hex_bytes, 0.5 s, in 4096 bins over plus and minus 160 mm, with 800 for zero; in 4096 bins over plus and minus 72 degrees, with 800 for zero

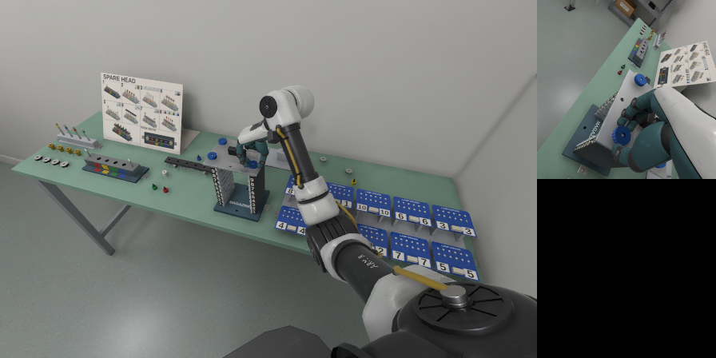R -44 470 527, 0 100 0, -95 0 30, 24, tips 15 26 124, 24 65 126, 7 65 126, -10 40 66, -21 39 59. Base. Head -28 45. Camera 713, 0 71 70, 100 0 0

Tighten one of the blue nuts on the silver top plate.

8017FE8017FD80691AF3E81A9337917EC7607C37FA7767B98018007DF7FB7FF7D9800800800800800
